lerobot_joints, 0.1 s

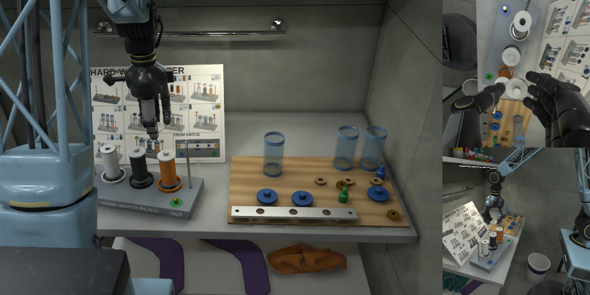R joints 2 18 3 114 -2 46 -4, 638 1 215, 4 -1 -100, 99 11 3, 45, tips 0 -34 176, 30 27 177, 0 34 178, -30 27 177. Torso joints 466. Base. Camera -258 -245 780, 81 7 -58, 6 -100 -3
{"j1.pos": 2.3, "j2.pos": 18.0, "j3.pos": 3.2, "j4.pos": 113.7, "j5.pos": -2.0, "j6.pos": 46.2, "j7.pos": -4.2, "grip.pos": 29, "thumb_x.pos": 0.0, "thumb_y.pos": -34.3, "thumb_z.pos": 176.0, "index_x.pos": 30.3, "index_y.pos": 27.1, "index_z.pos": 177.5, "middle_x.pos": 0.0, "middle_y.pos": 33.5, "middle_z.pos": 178.4, "ring_x.pos": -30.3, "ring_y.pos": 26.5, "ring_z.pos": 177.3, "t1.pos": 465.6, "forward.pos": 0.0, "left.pos": 0.0, "turn_left.pos": 0.0}

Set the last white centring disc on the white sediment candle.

{"j1.pos": -2.6, "j2.pos": 19.1, "j3.pos": 4.3, "j4.pos": 114.5, "j5.pos": -2.4, "j6.pos": 44.2, "j7.pos": 2.1, "grip.pos": 19, "thumb_x.pos": 0.0, "thumb_y.pos": -26.3, "thumb_z.pos": 174.0, "index_x.pos": 30.3, "index_y.pos": 25.0, "index_z.pos": 176.9, "middle_x.pos": 0.0, "middle_y.pos": 24.0, "middle_z.pos": 176.3, "ring_x.pos": -30.3, "ring_y.pos": 25.0, "ring_z.pos": 177.3, "t1.pos": 465.6, "forward.pos": 0.1, "left.pos": 0.0, "turn_left.pos": 0.0}
